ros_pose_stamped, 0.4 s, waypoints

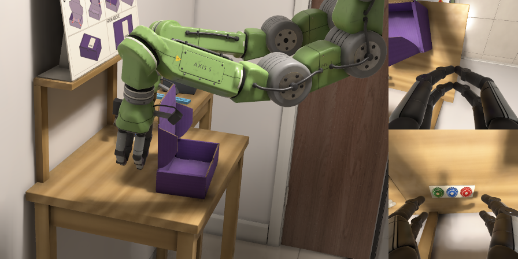R 624 2 877, 34 -2 -94, 4 100 0, 108, tips 19 -62 146, 18 62 147, -18 63 147, -18 -62 147. L 479 403 941, 11 -16 -98, -7 98 -17, 0, tips 18 8 146, 18 -5 146, -18 -6 146, -18 7 146. Base. Camera 63 1574 1498, 22 -91 -36, -96 -26 6
right_pose: {position: {x: 0.6241, y: 0.0024, z: 0.8771}, orientation: {x: 0.022, y: 0.985, z: -0.004, w: 0.171}}
right_gripper: {position: 0.1083}
right_thumb: {thumb_x: 0.0189, thumb_y: -0.0621, thumb_z: 0.1464}
right_index: {index_x: 0.0184, index_y: 0.0622, index_z: 0.1467}
right_middle: {middle_x: -0.0184, middle_y: 0.0626, middle_z: 0.1468}
right_ring: {ring_x: -0.0184, ring_y: -0.0619, ring_z: 0.1465}
left_pose: {position: {x: 0.4786, y: 0.4033, z: 0.9407}, orientation: {x: -0.039, y: 0.994, z: -0.082, w: 0.054}}
left_gripper: {position: 0.0000}
left_thumb: {thumb_x: 0.0185, thumb_y: 0.0083, thumb_z: 0.1458}
left_index: {index_x: 0.0184, index_y: -0.0046, index_z: 0.1462}
left_middle: {middle_x: -0.0184, middle_y: -0.0063, middle_z: 0.1457}
left_ring: {ring_x: -0.0184, ring_y: 0.0067, ring_z: 0.1458}
base: {forward: 0.0000, left: 0.0000, turn_left: 0.000}

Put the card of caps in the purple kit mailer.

right_pose: {position: {x: 0.6375, y: -0.0004, z: 0.8387}, orientation: {x: 0.018, y: 0.984, z: -0.002, w: 0.176}}
right_gripper: {position: 0.0982}
right_thumb: {thumb_x: 0.0189, thumb_y: -0.0574, thumb_z: 0.1474}
right_index: {index_x: 0.0184, index_y: 0.0524, index_z: 0.1477}
right_middle: {middle_x: -0.0184, middle_y: 0.0531, middle_z: 0.1478}
right_ring: {ring_x: -0.0184, ring_y: -0.0517, ring_z: 0.1475}
left_pose: {position: {x: 0.4786, y: 0.4034, z: 0.9405}, orientation: {x: -0.039, y: 0.994, z: -0.082, w: 0.054}}
left_gripper: {position: 0.0003}
left_thumb: {thumb_x: 0.0185, thumb_y: 0.0060, thumb_z: 0.1447}
left_index: {index_x: 0.0184, index_y: -0.0017, index_z: 0.1443}
left_middle: {middle_x: -0.0184, middle_y: -0.0021, middle_z: 0.1443}
left_ring: {ring_x: -0.0184, ring_y: 0.0026, ring_z: 0.1449}
base: {forward: 0.0001, left: -0.0002, turn_left: 0.000}
